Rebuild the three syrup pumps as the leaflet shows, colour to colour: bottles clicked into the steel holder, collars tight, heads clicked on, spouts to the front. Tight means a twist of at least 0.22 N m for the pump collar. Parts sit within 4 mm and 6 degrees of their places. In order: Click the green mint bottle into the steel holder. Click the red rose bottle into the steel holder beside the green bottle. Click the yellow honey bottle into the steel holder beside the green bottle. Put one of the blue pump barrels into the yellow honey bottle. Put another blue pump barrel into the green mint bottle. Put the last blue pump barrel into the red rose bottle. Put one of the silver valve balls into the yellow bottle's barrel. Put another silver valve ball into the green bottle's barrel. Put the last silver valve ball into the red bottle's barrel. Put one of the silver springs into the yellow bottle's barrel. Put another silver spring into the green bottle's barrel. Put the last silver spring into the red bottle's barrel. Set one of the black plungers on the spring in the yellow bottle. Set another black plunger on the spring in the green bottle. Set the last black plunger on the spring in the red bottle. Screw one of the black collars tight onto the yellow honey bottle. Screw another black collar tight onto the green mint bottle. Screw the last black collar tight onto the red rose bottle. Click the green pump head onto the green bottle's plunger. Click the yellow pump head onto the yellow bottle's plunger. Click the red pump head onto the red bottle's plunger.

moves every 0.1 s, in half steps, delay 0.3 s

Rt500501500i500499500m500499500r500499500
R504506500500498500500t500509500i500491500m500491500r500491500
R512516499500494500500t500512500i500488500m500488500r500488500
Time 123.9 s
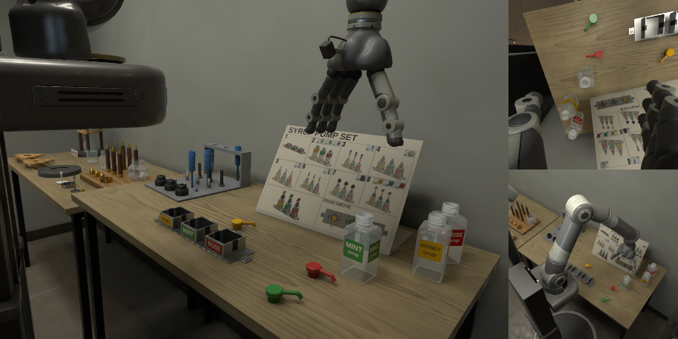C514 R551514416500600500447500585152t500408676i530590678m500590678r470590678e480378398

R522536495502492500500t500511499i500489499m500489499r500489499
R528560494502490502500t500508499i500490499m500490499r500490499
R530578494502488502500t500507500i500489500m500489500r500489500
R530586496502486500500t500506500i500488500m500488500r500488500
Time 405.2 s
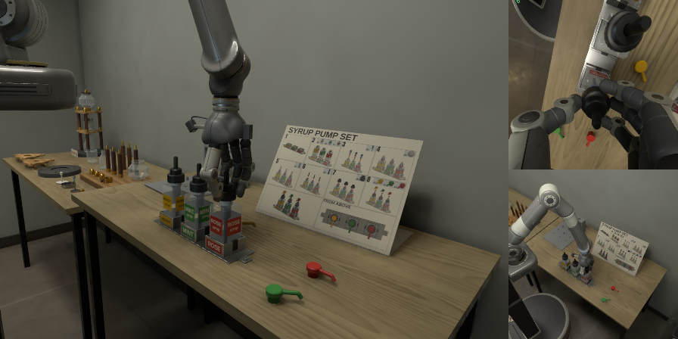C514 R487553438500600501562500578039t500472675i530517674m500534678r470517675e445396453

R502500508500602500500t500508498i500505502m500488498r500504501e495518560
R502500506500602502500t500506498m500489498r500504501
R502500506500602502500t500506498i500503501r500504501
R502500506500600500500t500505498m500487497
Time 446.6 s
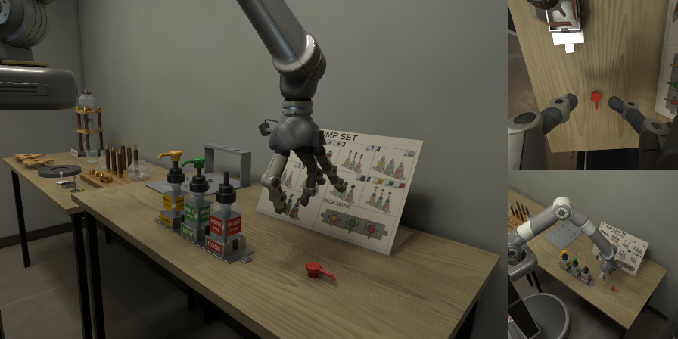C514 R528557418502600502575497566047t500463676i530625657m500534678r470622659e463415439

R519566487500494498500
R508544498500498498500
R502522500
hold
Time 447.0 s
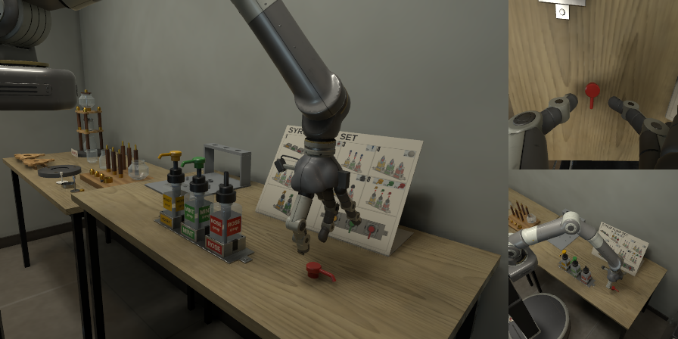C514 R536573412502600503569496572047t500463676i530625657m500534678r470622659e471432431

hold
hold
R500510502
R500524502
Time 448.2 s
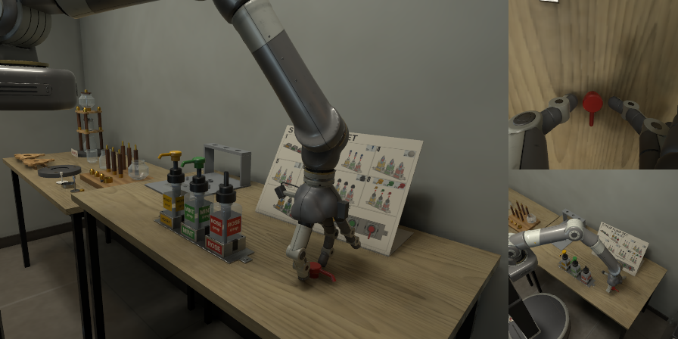C514 R536585412503600503569496572047t500463676i530625657m500534678r470622659e473441430

Rt500504500m500495500r500502498
Rt500512500m500488500
Rt500512500m500488500
Rt500512500m500488500r500503497
Rt500503499i500499501m500494498r500503497
Rt500513495i500495505m500478491r500500499
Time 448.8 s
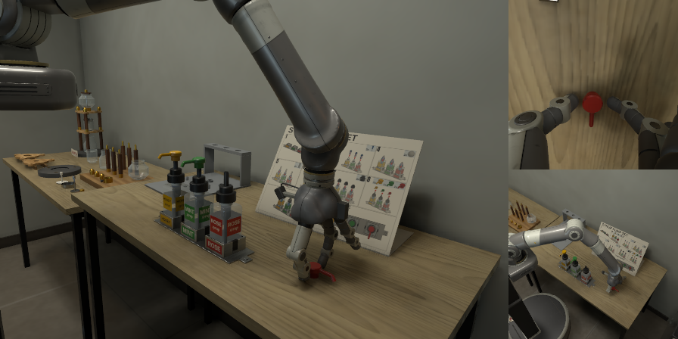C514 R536585412503600503569496572034t500469676i530625657m500527678r470621660e473441430

Rt500523489i500493506m500462480r500497502
Rt500529486i500493506m500457476r500494505
Rt500528487i500492506m500458477r500495504
Rt500529487i500492506m500456476r500496503
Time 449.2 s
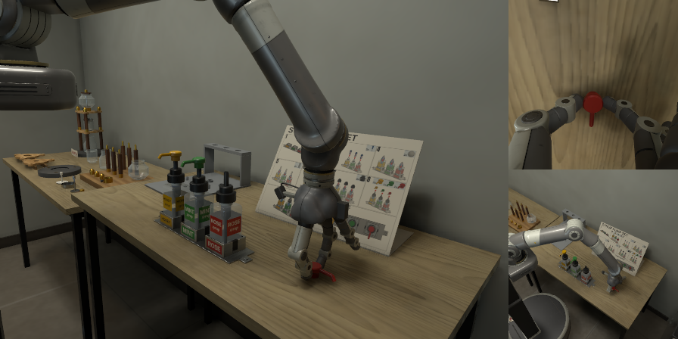C514 R536585412503600503569496572026t500473676i530622659m500523678r470619662e473441430

Ri500492506r500496503
Ri500492505
Ri500492505r500497502
R500496500500502500500t500526489m500459479
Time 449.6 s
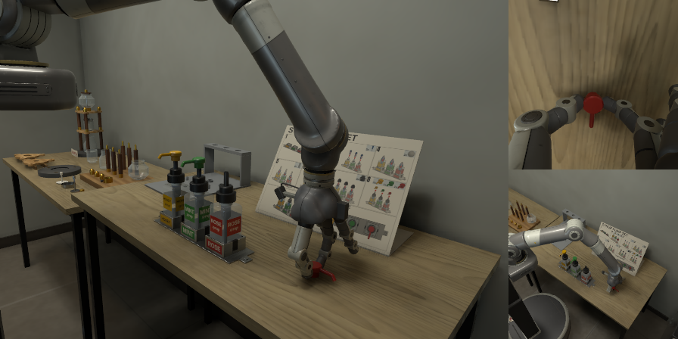C514 R536585412503600503569496572024t500475675i530613667m500523678r470612668e473441430

R500482500500504500500t500521492i500494503m500466485
R496462502500506500500t500518494m500471488
R488436507500518500500t500516495i500496502m500474490r500499500e484444527
R475418515500534500500t500514496i500495502m500476491
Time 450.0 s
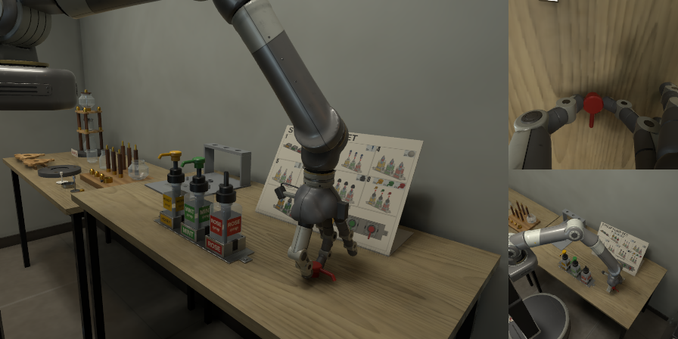C514 R536584412503600503570496571025t500475675i530604672m500523678r470608670e473439430

R463410522500546502500t500513496m500478492r500498501
R450414527500554502500t500513496i500496502m500480493r500495503
R446420531500558502500t500512496i500497501m500481493r500494503
R442424533500560504500r500496502
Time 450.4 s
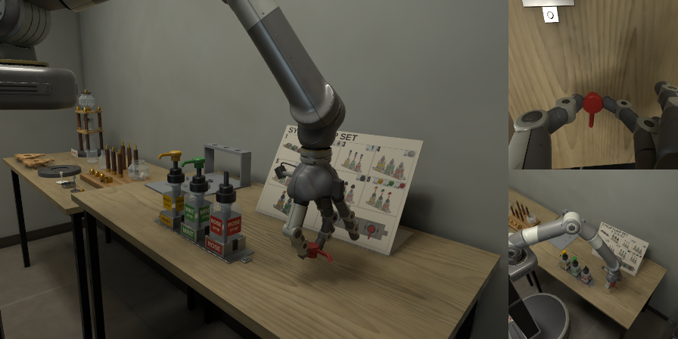C514 R533569414504600503582495557026t500474676i530598675m500523678r470606671e467424437

R438430535500560504500t500511496m500482493r500497501
R436434534500560502500m500482494r500496502
R434440536500560502500
R430444540500560502500m500483494r500496502
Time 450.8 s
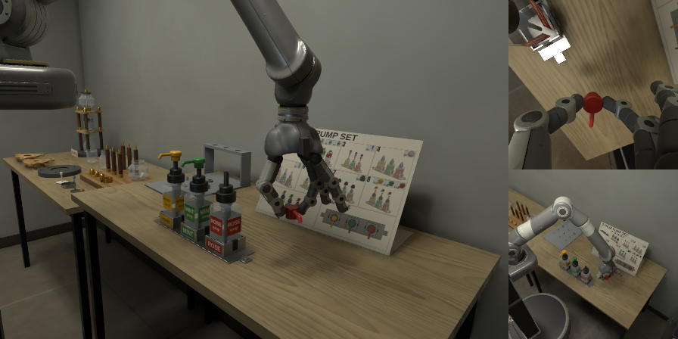C514 R522554420504600501598495521026t500474676i530594676m500523678r470601674e459411446

R426452542500562502500t500511497
R423460544500560502500e432466562
R426468542500556502500e435472558
R434478538500552502500e441478547
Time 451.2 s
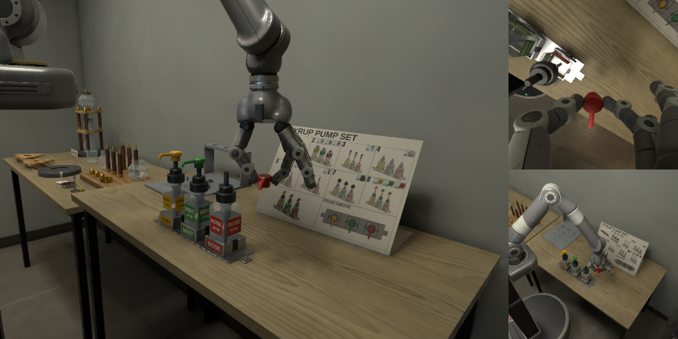C514 R507540428505600499597495475026t500474676i530594676m500523678r470597676e445397458

R454496525500536502500e466492530
R475510513500520502500e489502519
R490510503e501506510
R498504502500502502500e502502504
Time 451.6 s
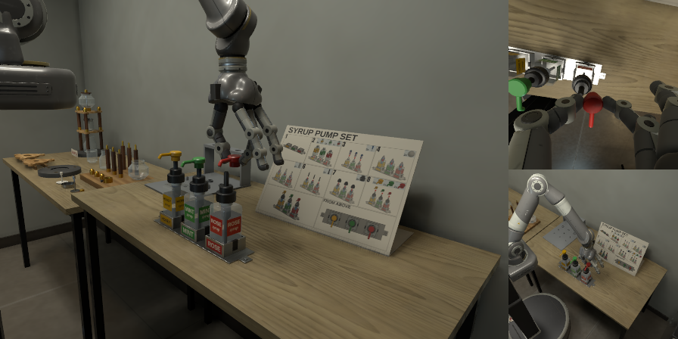C514 R490532438505600498575495434026t500474676i530594676m500523678r470596676e429389471

Re502500500
hold
R502500500498500502500t500514495i500502499m500479492r500501499
R504504504489498511500t500523491i500505498m500466484r500503498
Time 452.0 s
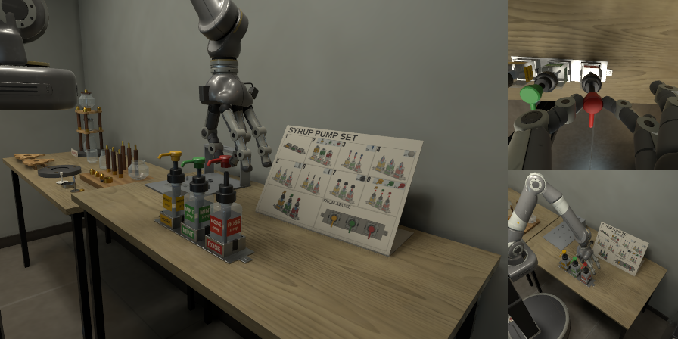C514 R488534439504600497571496429026t500474676i530594676m500523678r470596676e429390472

R508508508479498521500t500530487i500503499m500456476r500502499
R510510509475500525500i500501500r500499500
R508510506475500523500i500498501
R506510504477500523500
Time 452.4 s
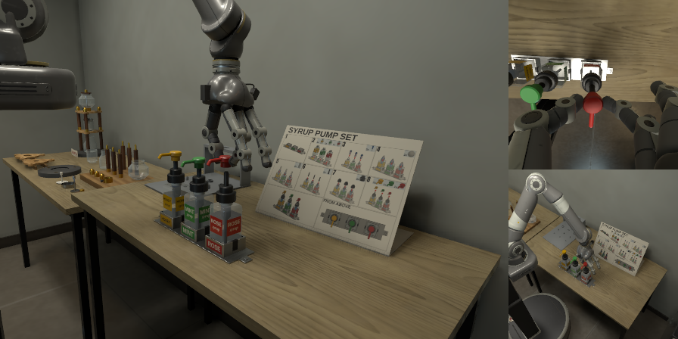C514 R488534439498600492572496430025t500474675i530597675m500523678r470597675e430395480

R506508504479500521500i500498501r500499501
R506508506485500515500
R502506504494500508500
R498504498
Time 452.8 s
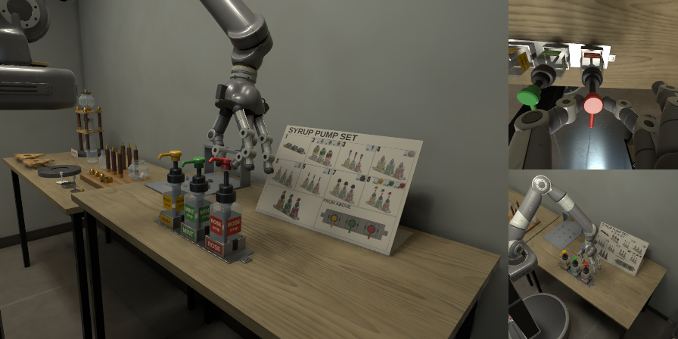C514 R489536440481595474572496431024t500475675i530596676m500523678r470595676e434409492

R496502496
R498500496
R496500498502500498500
R494500496509500490500
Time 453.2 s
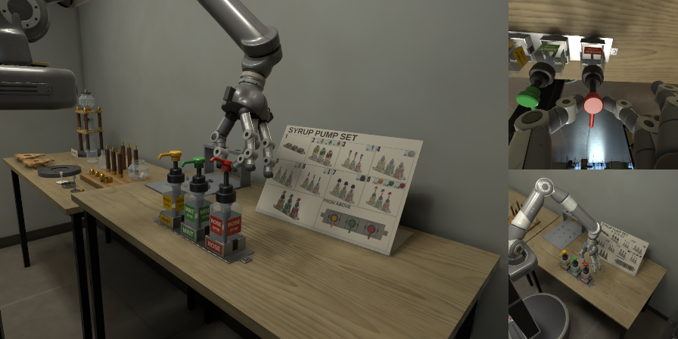C514 R489537440476592469572496431024t500475675i530595676m500523678r470595676e435412494

R494500494517500481500
R494500494521500477500
R494500494523500477500
R494502496521500479500
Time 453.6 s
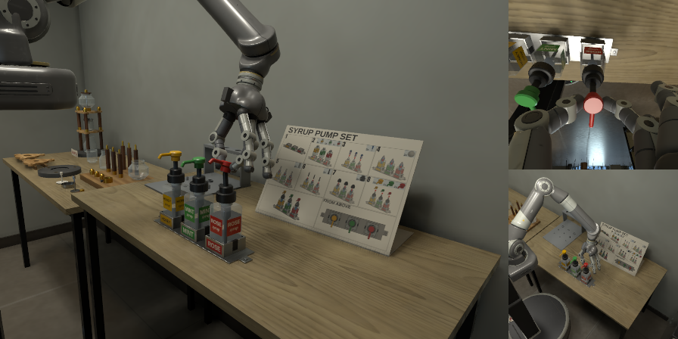C514 R489538440481595474572496431024t500475675i530595676m500523678r470595676e434407490

R494502496519500479500
R496502498515500487500
R498500498506500494500
hold
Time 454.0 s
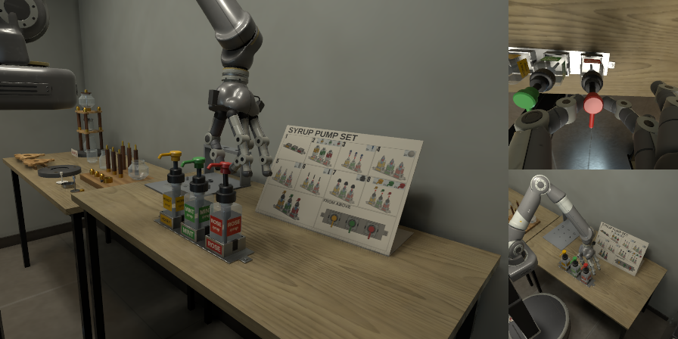C514 R488538439497599490571495430024t500475675i530595676m500523678r470595676e432395477

hold
R500502500
hold
R500504500
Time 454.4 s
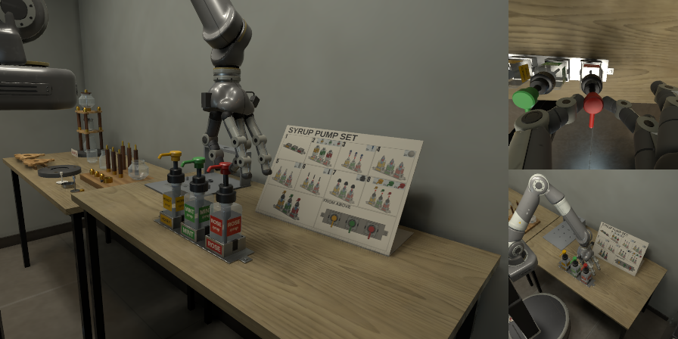C514 R488538439501600494571495430024t500475675i530595676m500523678r470595676e432393474

R500508500
R500514500
R500516500
R500516502
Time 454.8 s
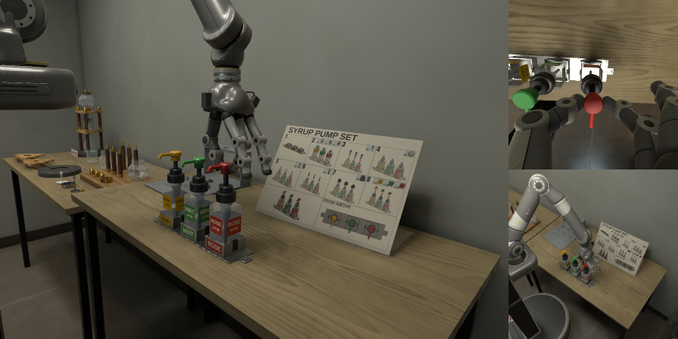C514 R488538439501600494571495430024t500475675i530595676m500523678r470595676e432393474

R500516502
hold
hold
R500508500
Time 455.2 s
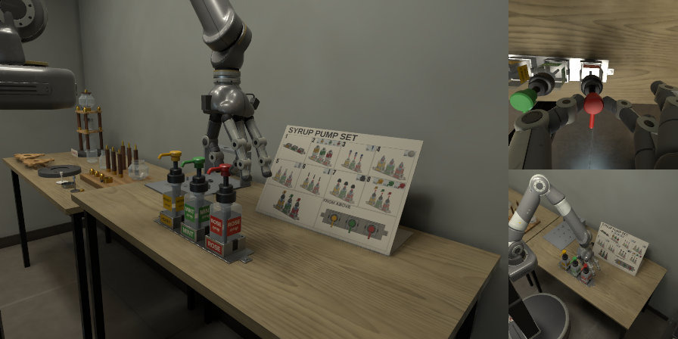C514 R488540439501600494571495430024t500475675i530595676m500523678r470595676e433394474

R502504502498500504500
R502500502496500504500
R502500502496500504500
R502500502
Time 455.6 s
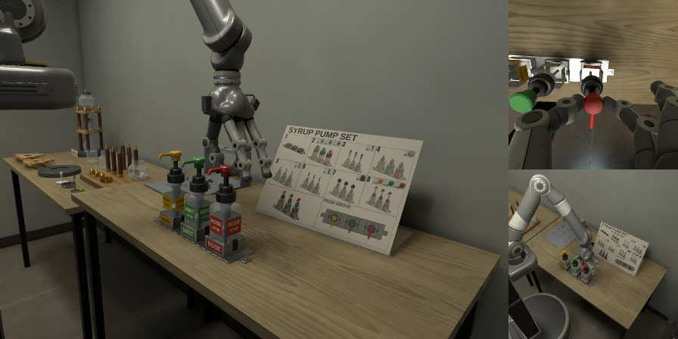C514 R488539439500600494571495430024t500475675i530595676m500523678r470595676e433395475

hold
R500500500
hold
hold
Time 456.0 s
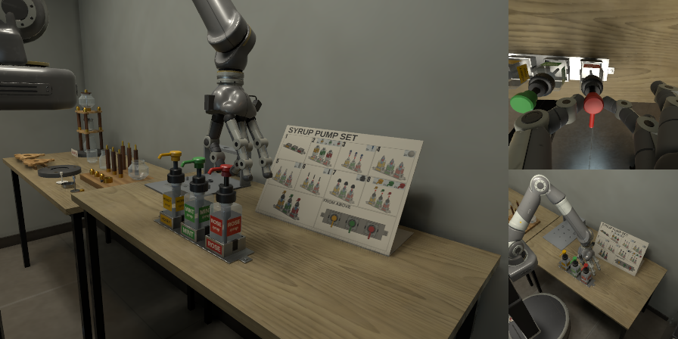C514 R489539439499600492571495430024t500475675i530595676m500523678r470595676e433396477

Rt500525489m500459479
Rt500512496m500480493
Rt500499500m500500501
Rt500498500m500502500
Rt500497500m500502500
Rt500497500m500503499
Rt500492500i500511494m500508499r500511494
Rt500492500i500517491m500508500r500517491
Rt500495500i500517490r500523486
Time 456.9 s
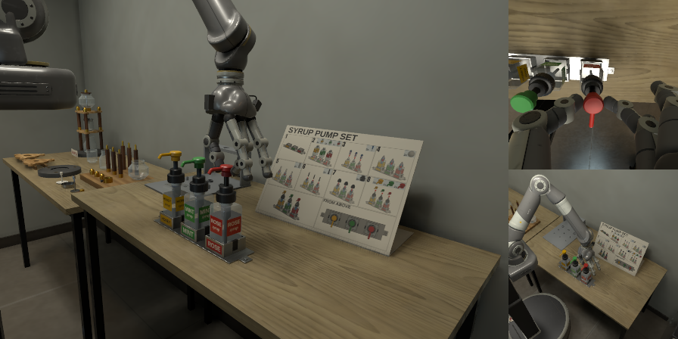C514 R488539440499600492571495430031t500472675i530595676m500526678r470595676e433396477

Ri500516489m500502500r500516489
Ri500513490r500510492
Rt500499500i500510492r500505496
Ri500506495
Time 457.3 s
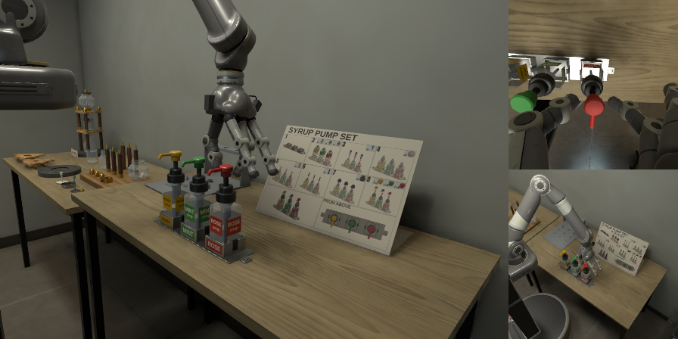C514 R488539439499600492571495430045t500465675i530614666m500533678r470618663e433396477

Rr500505496
Rr500505496
R500498500t500498500i500501499m500502500
R500486500t500489500m500511500
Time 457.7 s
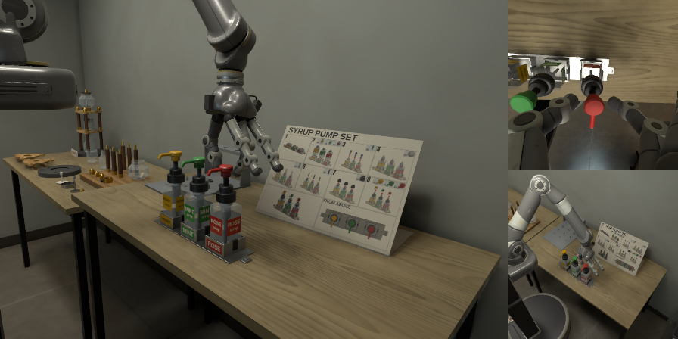C514 R489539440499600492571495430045t500464675i530624658m500533678r470621660e433396477

R500468500t500488500m500512500r500502498
R498440500
R500416500r500503497e446462497
R500404500
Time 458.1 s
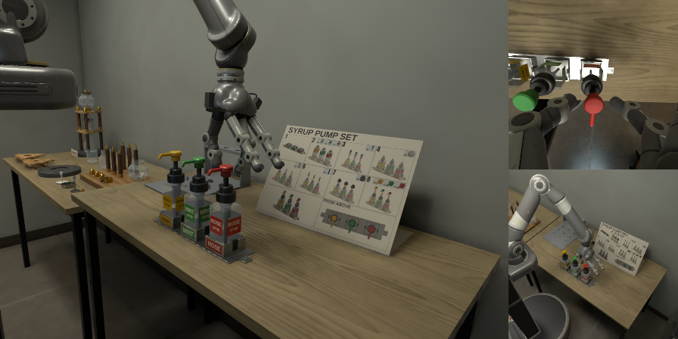C514 R489536440499600492571495430060t500457676i530624657m500541678r470623659e431394477

R500402500
R500430498
R500470498
R502494500
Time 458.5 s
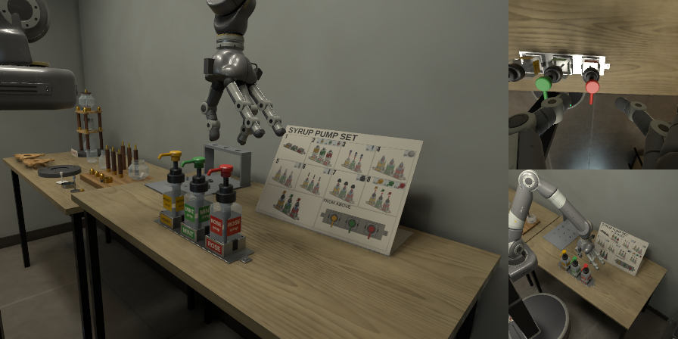C514 R488516440500600492571495430069t500453675i530624657m500545678r470622659e418384474

R502500502
hold
hold
hold
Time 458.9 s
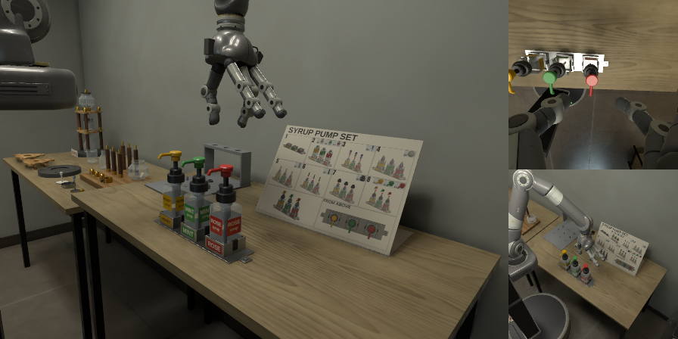C514 R489512440499600492571495430069t500453675i530625657m500545678r470622659e416383473

hold
hold
hold
hold
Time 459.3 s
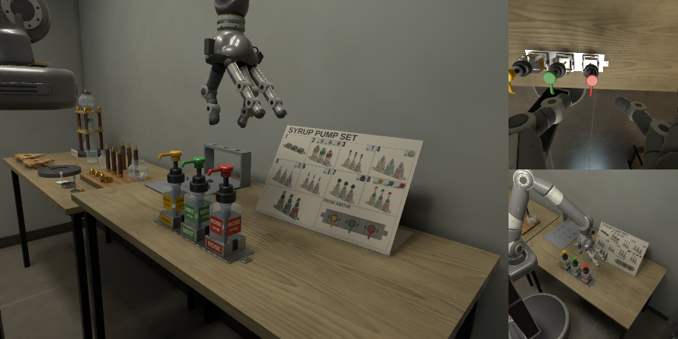C514 R488512440499600492571495430069t500453675i530625657m500545678r470622659e416383473

hold
hold
hold
hold
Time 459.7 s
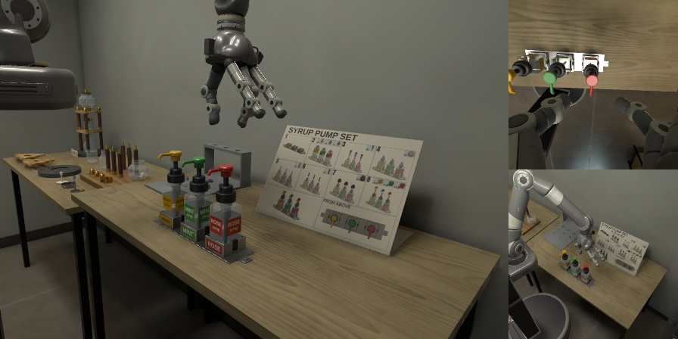C514 R488512440499600492571495430069t500453675i530625657m500545678r470622659e416383473

done
